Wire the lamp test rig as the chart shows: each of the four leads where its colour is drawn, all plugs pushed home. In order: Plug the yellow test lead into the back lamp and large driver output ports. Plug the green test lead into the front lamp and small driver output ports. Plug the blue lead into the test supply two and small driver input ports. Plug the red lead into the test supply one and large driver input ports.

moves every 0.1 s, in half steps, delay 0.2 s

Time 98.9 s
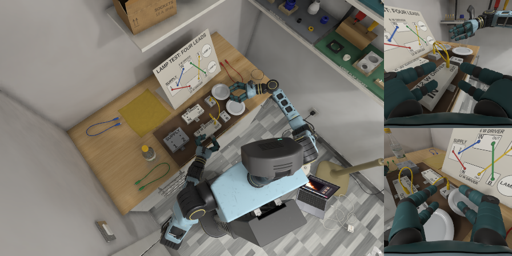C569 R562779410406534501501502600038t519473631i519527631m481527631r481473631e645760339 L529784346536508593593501464036t519526610i519474610m481474610r481526610e483766224

R544484499 L487490464
R523492500 L492494481
hold
hold
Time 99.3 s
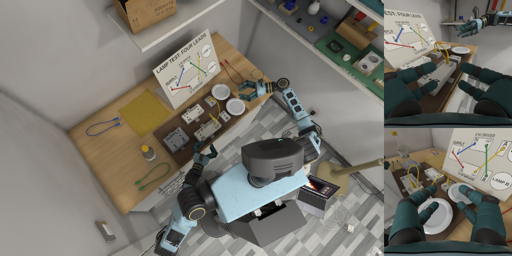C569 R574775409406534501501502600038t519473631i519527631m481527631r481473631e651757337 L525782337536508593593501464036t519526610i519474610m481474610r481526610e479759216

hold
hold
B501496504
B502486517
R503500500 B505472535
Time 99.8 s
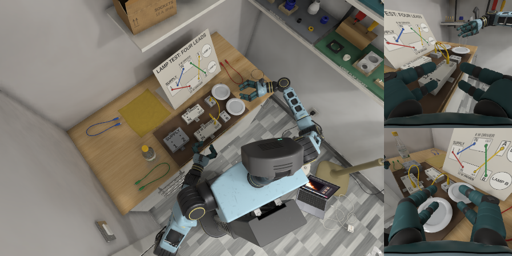C569 R575774410406534500501502600038t519473631i519527631m481527631r481473631e651756337 L525782336535508593593501464036t519526610i519474610m481474610r481526610e478758216

B508461549
B510454557
B510452559
B509457553
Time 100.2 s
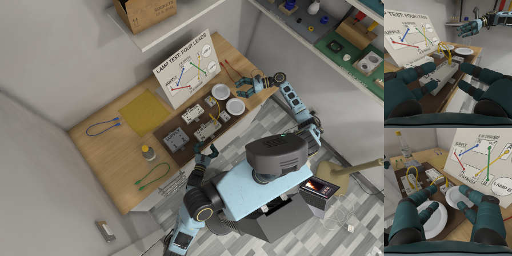C569 R570774415406534492492502600038t519473631i519527631m481527631r481473631e653756351 L526781337527508596596501473036t519526610i519474610m481474610r481526610e492758214

B507467541
B504481524
hold
hold
